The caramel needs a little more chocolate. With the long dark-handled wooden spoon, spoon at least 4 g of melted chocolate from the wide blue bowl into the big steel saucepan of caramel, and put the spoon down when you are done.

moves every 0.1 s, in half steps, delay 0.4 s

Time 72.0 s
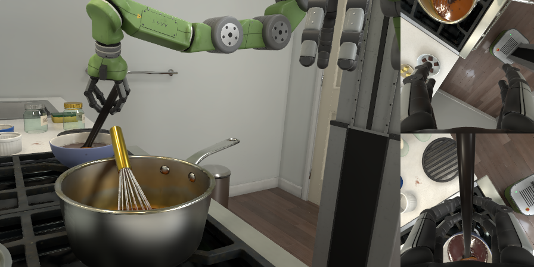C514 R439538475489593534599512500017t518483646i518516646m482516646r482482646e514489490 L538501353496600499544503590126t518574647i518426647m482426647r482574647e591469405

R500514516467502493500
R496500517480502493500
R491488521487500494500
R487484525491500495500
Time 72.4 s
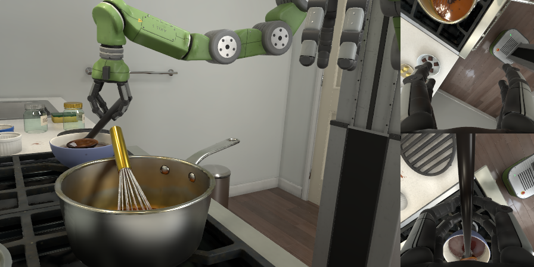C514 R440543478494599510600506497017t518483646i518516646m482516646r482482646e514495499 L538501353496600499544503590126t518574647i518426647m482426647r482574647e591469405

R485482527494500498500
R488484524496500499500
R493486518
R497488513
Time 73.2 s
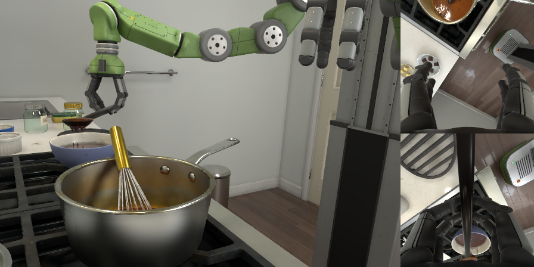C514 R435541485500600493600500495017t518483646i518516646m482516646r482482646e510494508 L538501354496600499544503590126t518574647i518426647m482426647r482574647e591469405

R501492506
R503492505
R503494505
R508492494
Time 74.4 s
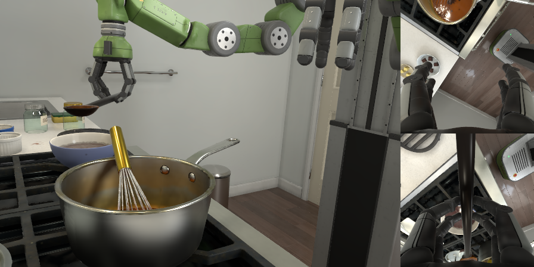C514 R448528458499600495600500495017t518483646i518516646m482516646r482482646e514490497 L538501354496600499544503590126t518574647i518426647m482426647r482574647e591469405

R565520466512498573500i501476489m501475488r501523490
R539516491516498587500i501477490m501475488r501523490
R523512501518496593500i501477490m501475488r501523490
R514508502517494595500i501477490m501475488r501523490
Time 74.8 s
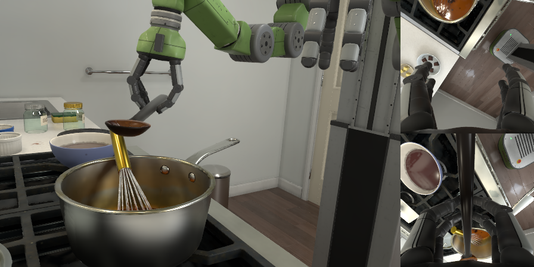C514 R479528417483598498598517496017t518483646i518516646m482516646r482482646e532493476 L539501353496600499544503590126t518574647i518426647m482426647r482574647e591469405

R508502499515492591500
R506498499513492581500
R504498501510492563500
R502502504506494546500
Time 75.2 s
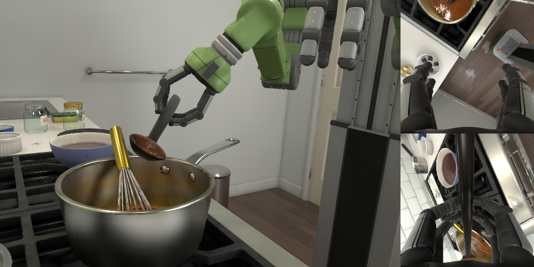C514 R485530415429570507571571503017t518483646i518516646m482516646r482482646e554509477 L538501354496600499544503590126t518574647i518426647m482426647r482574647e591469405

R500502503502496525500
R500500503501498511500
R500498503
hold
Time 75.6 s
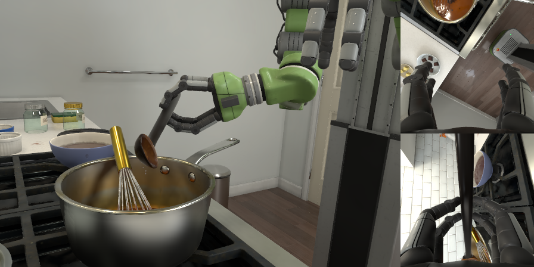C514 R485529414404526507526596513017t518483646i518516646m482516646r482482646e565520484 L538501353496600499544503590126t518574647i518426647m482426647r482574647e591469405

hold
hold
hold
hold
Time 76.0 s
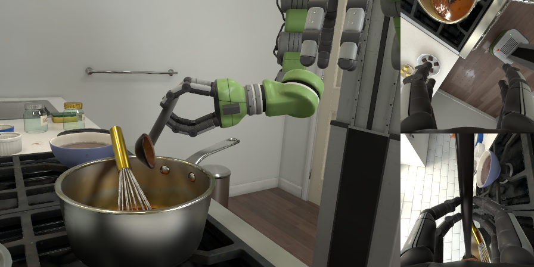C514 R485529414402517506518597514017t518483646i518516646m482516646r482482646e565522486 L538501353496600499544503590126t518574647i518426647m482426647r482574647e591469405

hold
hold
R499498504
hold
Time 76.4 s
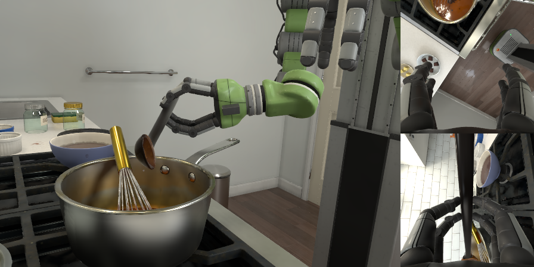C514 R485529414402518506518597514017t518483646i518516646m482516646r482482646e565522486 L538501353496600499544503590126t518574647i518426647m482426647r482574647e591469405

hold
hold
hold
R502498504499502486500
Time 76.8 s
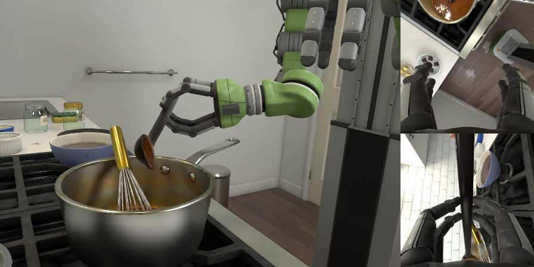C514 R485529414402518506518597514017t518483646i518516646m482516646r482482646e565522486 L538501353496600499544503590126t518574647i518426647m482426647r482574647e591469405

R500496503496504471500
R500492503492504462500
R500494503492504460500
R497494503493504455500
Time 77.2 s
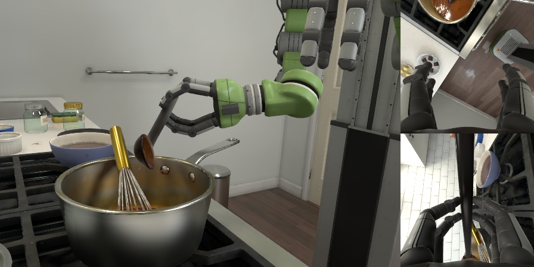C514 R485529414402521506522597514017t518483646i518516646m482516646r482482646e565522485 L538501353496600499544503590126t518574647i518426647m482426647r482574647e591469405

R495490503493506452500
R496490502491506451500
R495490503491504448500
R489488507491504443500
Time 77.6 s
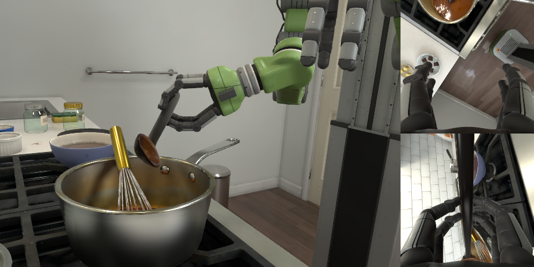C514 R485529414411544507545589509017t518483646i518516646m482516646r482482646e563519483 L538501353496600499544503590126t518574647i518426647m482426647r482574647e591469405

R484482510488504436500
R475480518488504433500
R460478529487502434500
R428478562489502439500
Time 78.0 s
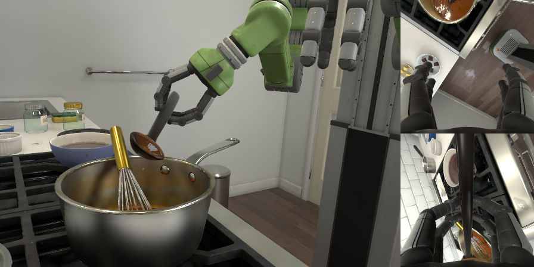C514 R484529414432573507574568503017t518483646i518516646m482516646r482482646e556511478 L538501353496600499544503590126t518574647i518426647m482426647r482574647e591469405

R397482602489502447500
R376490649494502464500
R372502682498502480500
R380520697502502494500t501516493r500523489
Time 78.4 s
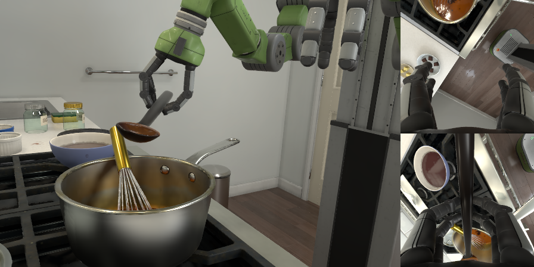C514 R476525420478597500597522497017t518483646i518516646m482516646r482482646e535494475 L538501353496600499544503590126t518574647i518426647m482426647r482574647e591469405

R395534689509500502500
R431536643516500506500
R463526589520500507500
R486518551528500507500
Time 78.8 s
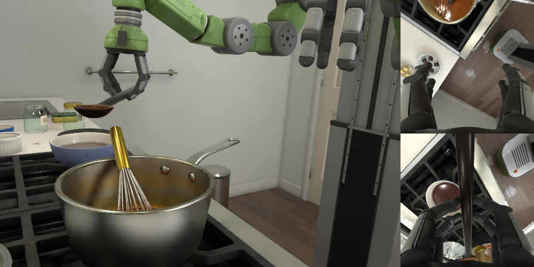C514 R453525449496600498600504496017t518483646i518516646m482516646r482482646e520488487 L538501353496600499544503590126t518574647i518426647m482426647r482574647e591469405

R497510531530498507500
R503504515530498507500
R504500501530498507500
R502498491529496509500
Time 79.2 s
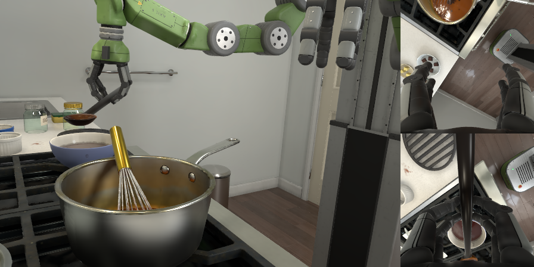C514 R439532476494599508600507496017t519483646i518516646m482516646r482482646e513489499 L538501354496600499544503590126t518574647i518426647m482426647r482574647e591469405

R502498486527496512500
R503498484524496509500
R503498484522496505500
R502498486519498503500
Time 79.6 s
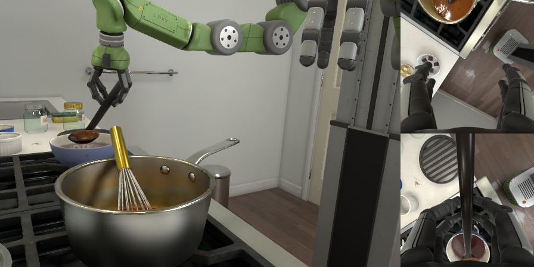C514 R439533479489595530599512500017t519483646i518516646m482516646r482482646e514489495 L538501353496600499544503590126t518574647i518426647m482426647r482574647e591469405

R500502487514500502500
R501500490511500499500
R504500493508500499500
hold
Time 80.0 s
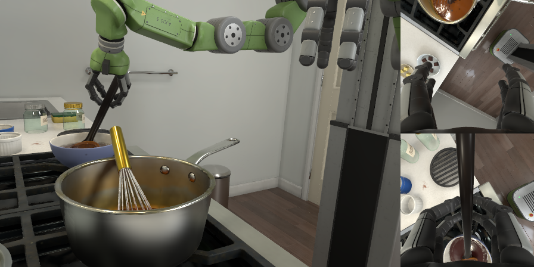C514 R439533476483588545599516505017t519483646i518516646m482516646r482482646e515488489 L538501353496600499544503590126t518574647i518426647m482426647r482574647e591469405

R504500501502500501500
hold
hold
hold
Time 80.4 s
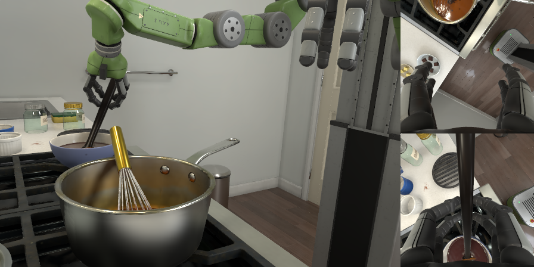C514 R438533474484584552599516506017t519483646i518516646m482516646r482482646e514484484 L538501353496600499544503590126t518574647i518426647m482426647r482574647e591469405

hold
hold
hold
R504498501
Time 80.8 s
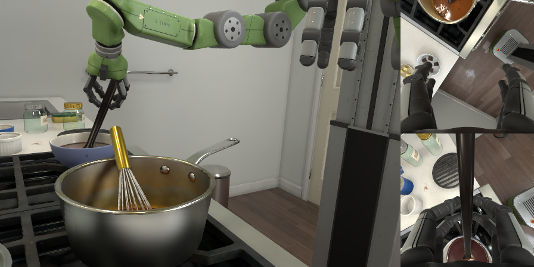C514 R439533474483584552599516506017t519483646i518516646m482516646r482482646e514484484 L538501353496600499544503590126t518574647i518426647m482426647r482574647e591469405

hold
hold
hold
R503502500496500499500
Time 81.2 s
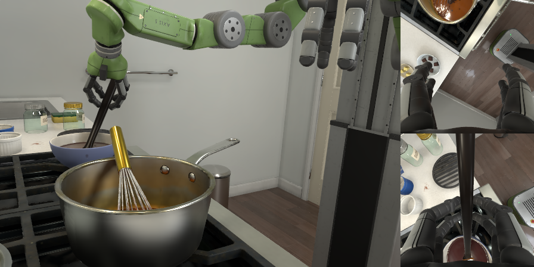C514 R438533474483584552599516506017t519483646i518516646m482516646r482482646e514484484 L538501353496600499544503590126t518574647i518426647m482426647r482574647e591469405

R503506500490502497500
R503512503484504494500
R502514510480504493500
R504516517475504495500
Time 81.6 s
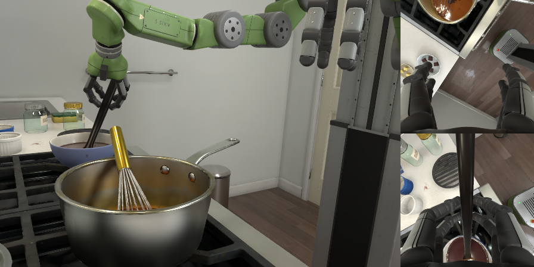C514 R439534473483584552599516506017t519483646i518516646m482516646r482482646e514484484 L538501353496600499544503590126t518574647i518426647m482426647r482574647e591469405

R506518521470502496500
R505522525465502495500
R505524525461504494500
R505526522458504491500
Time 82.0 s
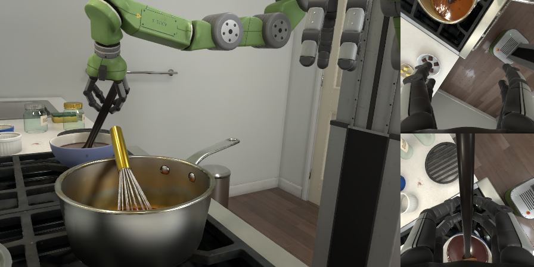C514 R439537473488590541599513502017t519483646i518516646m482516646r482482646e513486486 L538501353496600499544503590126t518574647i518426647m482426647r482574647e591469405

R503526518458502491500
R499514517467500493500
R496500517478500495500
R491488521488500495500
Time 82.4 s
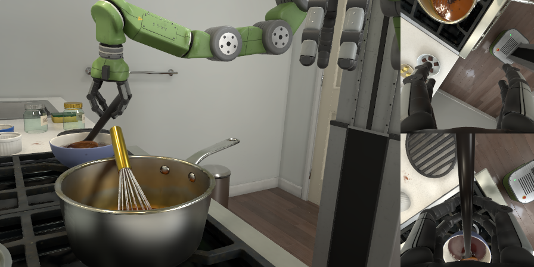C514 R440542477492598518600508497017t519483646i518516646m482516646r482482646e514493496 L538501353496600499544503590126t518574647i518426647m482426647r482574647e591469405

R487484525491500495500
R485482527
R488484524496500499500
R493486518
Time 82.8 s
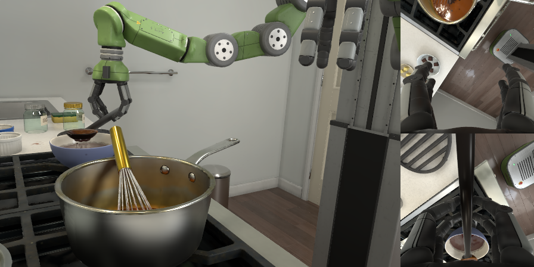C514 R439544480497600497600502496017t519483646i518516646m482516646r482482646e513497504 L538501354496600499544503590126t518574647i518426647m482426647r482574647e591469405

R497488513
R499488507
R501488506
R501490506
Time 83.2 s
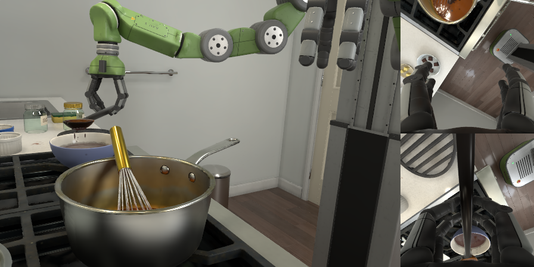C514 R435542484499600493600500496017t519483646i518516646m482516646r482482646e510494507 L538501353496600499544503590126t518574647i518426647m482426647r482574647e591469405

R501490506
R501492506
R503494505
R503496505
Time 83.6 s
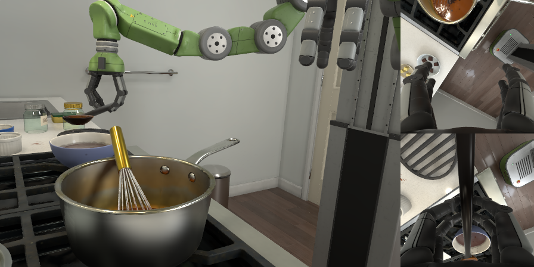C514 R435540486499600493600500496017t519483646i518516646m482516646r482482646e509493508 L538501353496600499544503590126t518574647i518426647m482426647r482574647e591469405

R508492494
R526470444501500498500
R556446380503500500500
R596430304
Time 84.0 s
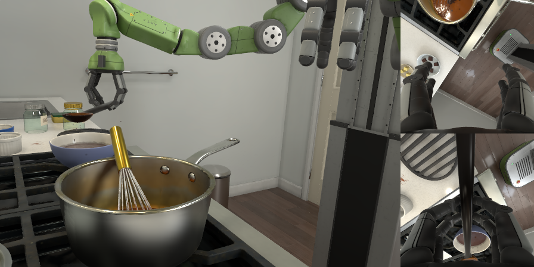C514 R434539487499600493600500496017t519483646i518516646m482516646r482482646e509492509 L538501353496600499544503590126t518574647i518426647m482426647r482574647e591469405

R635432251
R665460242499498504500
R675494271500498513500
R646520346503500531500
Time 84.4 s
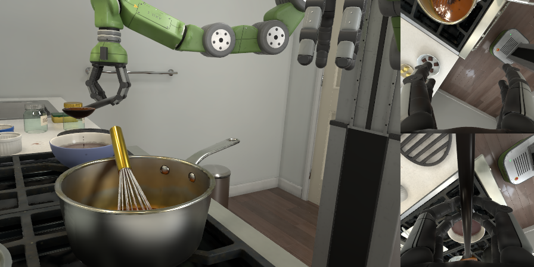C514 R441532471499600494600500495017t519483646i518516646m482516646r482482646e511490503 L538501354496600499544503590126t518574647i518426647m482426647r482574647e591469405

R604522415508500553500
R564522467514498574500
R538516492516498587500
R523512501518496593500
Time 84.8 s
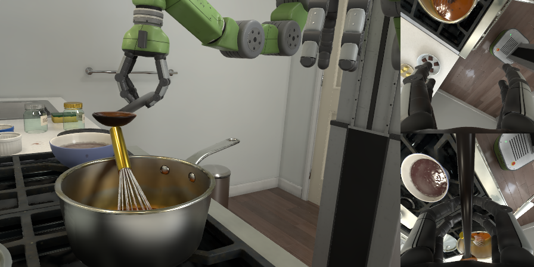C514 R474526421492600496600508496017t519483646i518516646m482516646r482482646e526490479 L538501353496600499544503590126t518574647i518426647m482426647r482574647e591469405

R514508502517494595500
R508504499517492589500
R503500500514492580500
R502500501510492563500
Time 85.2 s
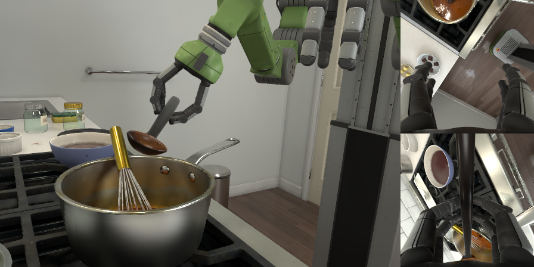C514 R485530415442581505581558500017t519483646i518516646m482516646r482482646e549506475 L538501354496600499544503590126t518574647i518426647m482426647r482574647e591469405

R502502504506494546500
R502502504503496528500
hold
hold
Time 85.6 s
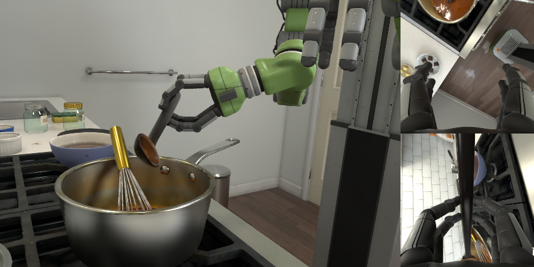C514 R485529414406534507534593512017t519483646i518516646m482516646r482482646e563519483 L538501353496600499544503590126t518574647i518426647m482426647r482574647e591469405

R500498503
hold
hold
hold
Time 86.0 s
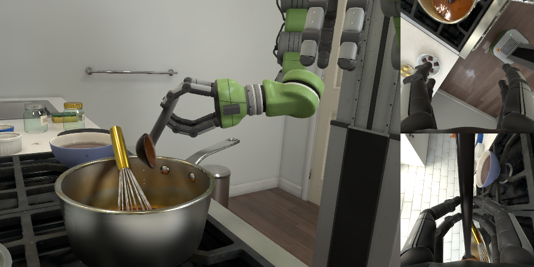C514 R485529414402518506518597514017t519483646i518516646m482516646r482482646e566523486 L538501353496600499544503590126t518574647i518426647m482426647r482574647e591469405

hold
hold
R499498504
hold
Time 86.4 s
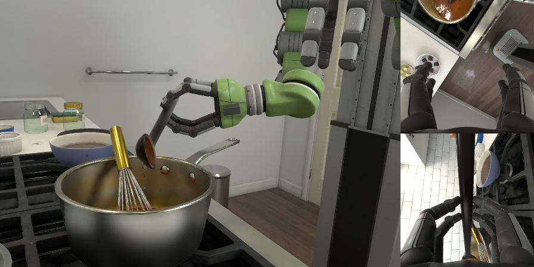C514 R485529414402518506518597514017t519483646i518516646m482516646r482482646e565523486 L538501353496600499544503590126t518574647i518426647m482426647r482574647e591469405

hold
hold
hold
R500496503496502486500
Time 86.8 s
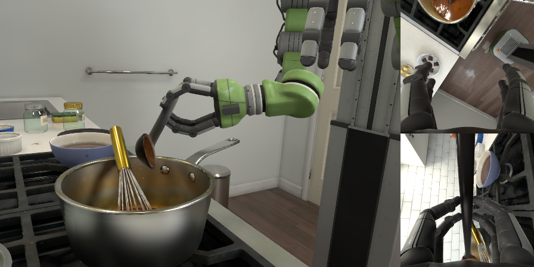C514 R485529414402518506518597514017t519483646i518516646m482516646r482482646e565523486 L538501353496600499544503590126t518574647i518426647m482426647r482574647e591469405

R499496504495504472500
R499494504495504462500
R500496503495504459500
R499492502493504455500
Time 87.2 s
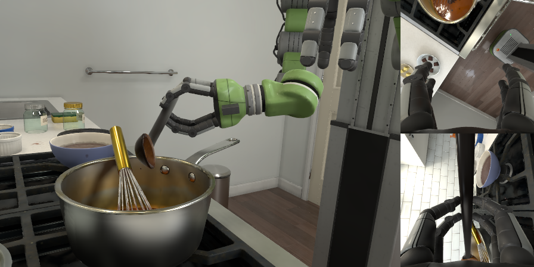C514 R485529414402518506519597514017t519483646i518516646m482516646r482482646e565523486 L538501353496600499544503590126t518574647i518426647m482426647r482574647e591469405

R496492505493506452500t499516493i501476489m501476488r501523490
R495490503493506450500
R495492503491504448500
R491486505489504441500
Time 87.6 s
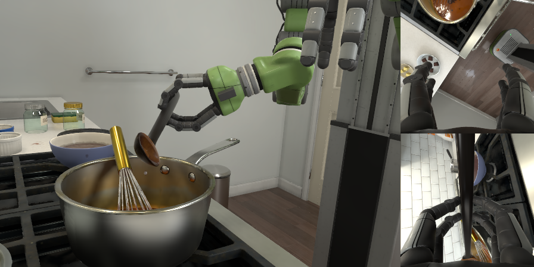C514 R485529414412548507548587509017t519483646i518516646m482516646r482482646e562518482 L538501353496600499544503590126t518574647i518426647m482426647r482574647e591469405

R484484510487504437500
R473478517487504434500
R459478531488504433500
R429478563489502439500
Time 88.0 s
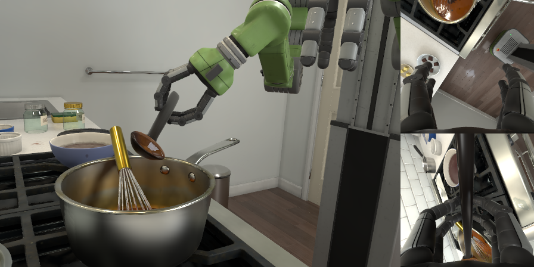C514 R484529414432573507574568503017t518483646i518516646m482516646r482482646e556512477 L538501353496600499544503590126t518574647i518426647m482426647r482574647e591469405

R398482600489502447500
R376492649494502464500
R372500682498502480500
R380520697504500493500
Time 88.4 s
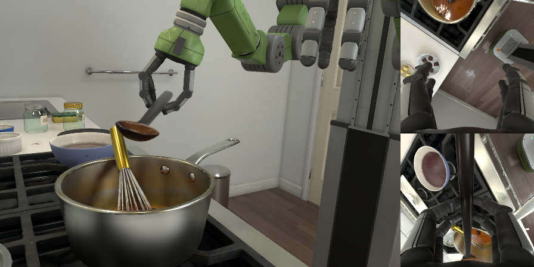C514 R478526418473596501596527497017t518483646i518516646m482516646r482482646e540499474 L538501353496600499544503590126t518574647i518426647m482426647r482574647e591469405

R395534689509500502500
R431536643516500506500
R463526589522500508500
R486516551528500507500
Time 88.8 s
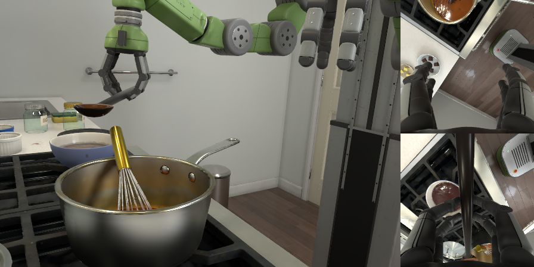C514 R453525449496600498600504496017t518483646i518516646m482516646r482482646e520489487 L538501353496600499544503590126t518574647i518426647m482426647r482574647e591469405

R497510531530498507500
R503504515530498507500
R503502503529498509500
R502498491528496510500
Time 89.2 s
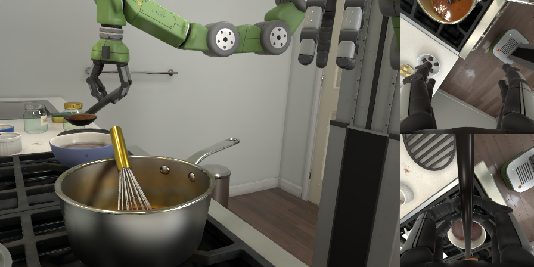C514 R439532476494599509600507496017t518483646i518516646m482516646r482482646e513490498 L538501354496600499544503590126t518574647i518426647m482426647r482574647e591469405

R502498486528496510500
R501498483524496509500
R503498484520496507500
R502500486517498501500
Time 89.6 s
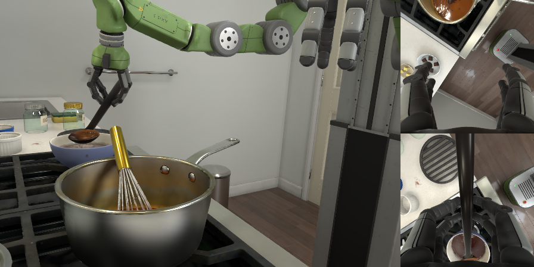C514 R439533479488595529599512500017t518483646i518516646m482516646r482482646e514490495 L538501353496600499544503590126t518574647i518426647m482426647r482574647e591469405

R502500488516500500500
R502500491513500500500
R504500493508500499500
R503498497
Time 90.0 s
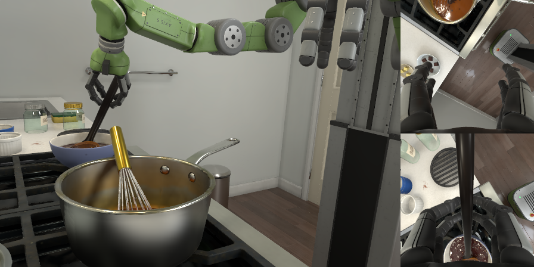C514 R439533476483587546598517505017t518483646i518516646m482516646r482482646e515488487 L538501353496600499544503590126t518574647i518426647m482426647r482574647e591469405

hold
R503498503500498500500
hold
hold
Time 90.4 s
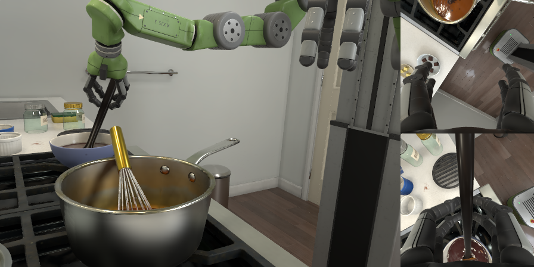C514 R438533474484584552599516506017t518483646i518516646m482516646r482482646e514485484 L538501353496600499544503590126t518574647i518426647m482426647r482574647e591469405

hold
hold
R504498501
hold
